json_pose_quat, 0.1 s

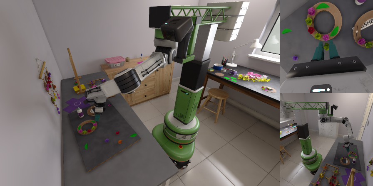R 790 -192 76, 29 -11 -95, -36 -93 0, 20. Base. Camera 945 530 727, -51 -66 -55, -78 62 -2
{"arm": {"position": [0.790, -0.192, 0.076], "rotation": [0.027, 0.971, -0.180, 0.156], "gripper": 0.020}, "base": [0.000, 0.000, 0.000]}

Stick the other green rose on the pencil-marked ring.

{"arm": {"position": [0.766, -0.246, 0.078], "rotation": [0.040, 0.958, -0.239, 0.154]}}
